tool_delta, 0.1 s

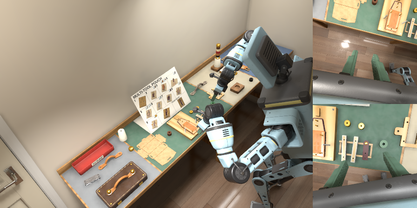R 265 1244 1365, -30 94 14, 45 1 89, 81. L 130 1140 979, -25 93 25, 70 0 71, 33. Base. Camera 2213, -7 68 73, 99 11 0

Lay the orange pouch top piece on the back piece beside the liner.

R500501500 L500501500500500500500 B500472495
